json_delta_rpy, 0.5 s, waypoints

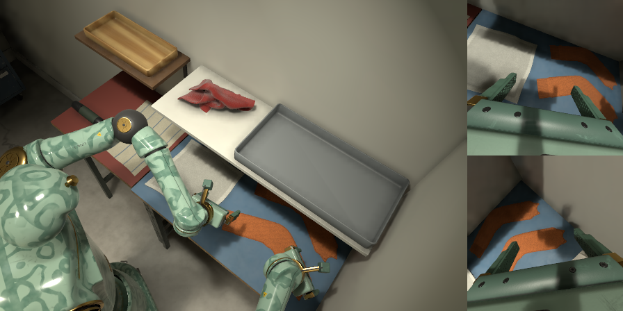R 647 -352 956, 54 -6 -84, -20 -98 -7, 110. L 540 -48 959, 63 25 -74, 42 -90 6, 110. Base. Camera 294 -427 1960, 32 43 -84, 85 -52 5

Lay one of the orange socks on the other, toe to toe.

{"right": {"position": {"x": -1.3, "y": 0.0, "z": -86.6}, "rotation": {"roll": -0.1, "pitch": -0.3, "yaw": 0.0}}, "left": {"position": {"x": -1.3, "y": 1.4, "z": -88.4}, "rotation": {"roll": 0.1, "pitch": 0.0, "yaw": 0.1}}, "base": {"forward": 0.0, "left": -0.1, "turn_left": 0.0}}
